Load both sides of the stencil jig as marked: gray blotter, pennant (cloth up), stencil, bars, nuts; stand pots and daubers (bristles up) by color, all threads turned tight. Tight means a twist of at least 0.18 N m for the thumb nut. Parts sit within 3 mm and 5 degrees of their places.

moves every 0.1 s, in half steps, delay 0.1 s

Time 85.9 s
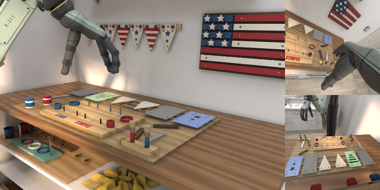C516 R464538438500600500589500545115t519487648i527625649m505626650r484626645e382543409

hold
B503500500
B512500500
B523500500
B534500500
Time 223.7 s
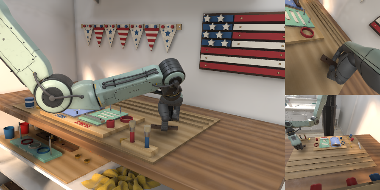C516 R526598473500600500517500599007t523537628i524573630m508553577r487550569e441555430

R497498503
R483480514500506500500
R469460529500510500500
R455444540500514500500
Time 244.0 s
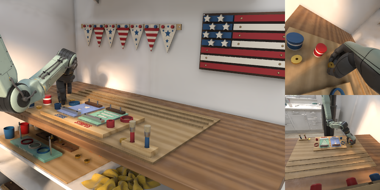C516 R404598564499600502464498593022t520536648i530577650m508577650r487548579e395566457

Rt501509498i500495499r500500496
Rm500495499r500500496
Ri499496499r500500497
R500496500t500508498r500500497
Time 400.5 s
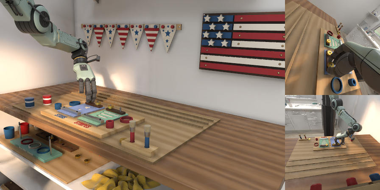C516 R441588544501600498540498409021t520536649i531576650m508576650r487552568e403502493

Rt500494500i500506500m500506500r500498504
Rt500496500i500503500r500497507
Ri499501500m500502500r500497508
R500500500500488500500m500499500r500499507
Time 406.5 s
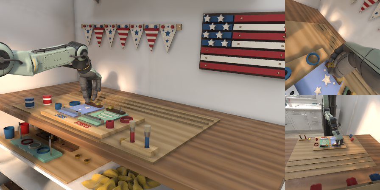C516 R442588543501600503537497593018t518537648i531574649m508574649r486551567e392532437

R497500500499552499500
R499500501499552499500
R499500501499552499500
R499498501500554497500
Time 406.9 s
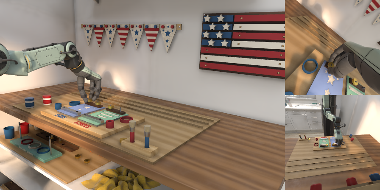C516 R442588543502600502570497571018t518537648i531574649m508574649r486551567e390532437

R499498501500554497500
R499498501499556499500
R499498501499562499500
R500498503499566499500
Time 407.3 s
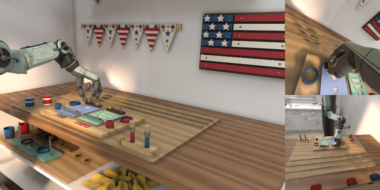C516 R441588543503600502594497535018t519537648i531574650m508574649r486551567e390531444

R500498503497570500500
R500498503497576500500
R500498503497580500500
R500498503497580500500
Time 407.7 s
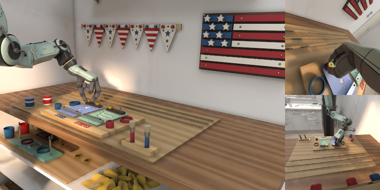C516 R441588543503600500598497479018t519537648i531574650m508574649r486551567e392525461

R500498503497576500500t504514497m500492497
R501498501497574500500
R501498501497568500500
R501498501499560501500
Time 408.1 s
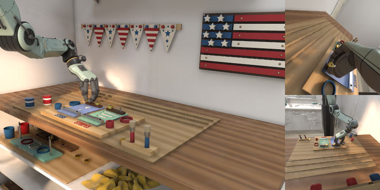C516 R441588543503600498572497430018t520537649i531574650m508574649r486551567e397514481

R501498501499556501500
R501498501499550501500t501509498i499496499m500495498
R501498501499534501500t500502500i500499500m500499500
R500496500499518501500t500499500i500501500m500501500
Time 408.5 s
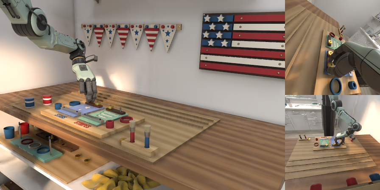C516 R442588544502600498543497410019t519536649i531574650m508574650r486551567e402503493

R500498500
Rt501499500i500501500
Ri500501500m500501500
Rt501497500i500504500m500503500
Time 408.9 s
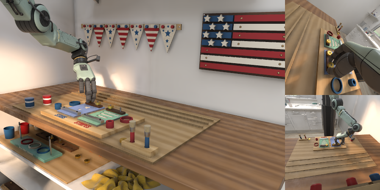C516 R442588544501600497541497409022t519535649i531576650m508576650r486551567e403502494

Ri500503500m500504500
Rr500499502
Rt500499500i500501500r500498506
R500500500500486500500r501499506
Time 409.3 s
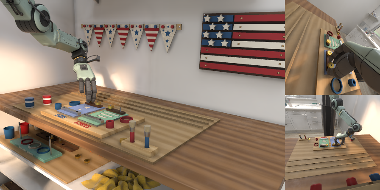C516 R442588544501600497541497409028t520532649i531579650m508580650r486550570e403501494

R500500500500464500500r501499507
R499500499500452500500i500501500r500499506
R497500497501448499500r500499505
R499500499501440499500
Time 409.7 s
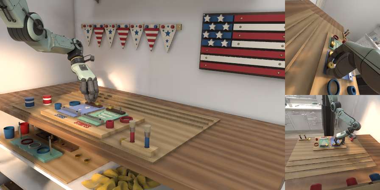C516 R442588544502600498568497427029t520532649i531580650m508580650r486548578e398512483

R499502499499432499500
R499502499500426500500
R500500497501420499500
R500500497501416499500
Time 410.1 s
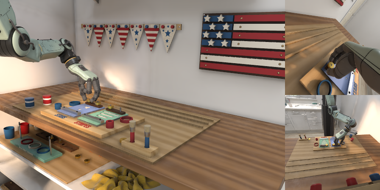C516 R442588544503600499596497474029t520532649i531580650m508580650r487548579e392524464

R500500497501418499500
R500502497503426500500
R500502500501430501500
R500502500500434500500
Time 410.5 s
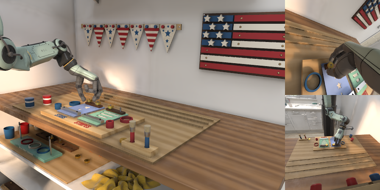C516 R441588543503600500595497532029t520532649i531580650m508580650r487548579e390530446

R501500499503438500500
R501500499503442500500
R500500500501444501500
R501502501501448501500
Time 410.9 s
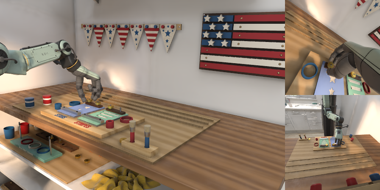C516 R441588543503600502571497570029t520532649i531580650m508580650r487548579e390532437

R503502500501450501500
R501502499500450503500
R501500499500450500500
R503500500500448500500
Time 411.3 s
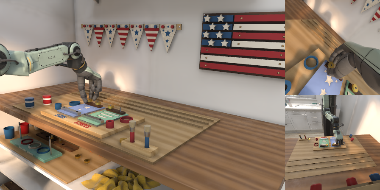C516 R442588543502600503540497592029t520532649i531580650m508580650r487548579e392532436

R500500500501448501500
R500500500501448501500
R503500500500446500500
R503500500499440501500
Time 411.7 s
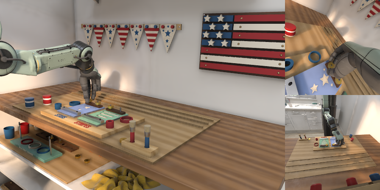C516 R442588543501600504500496600029t520532649i531580650m508580650r487548579e397531440

R503500500499436501500
R503500500499434501500
R501500501499430501500
R501500501499424499500
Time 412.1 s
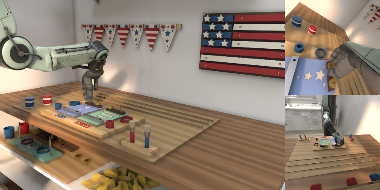C516 R442588543499600503451497587029t520532649i531580650m508580650r487548579e407526451

R501500501499422499500
R501500501499424501500
R500498500497426503500t500501500
R500498500497434500500t500505500i500496500m500496500
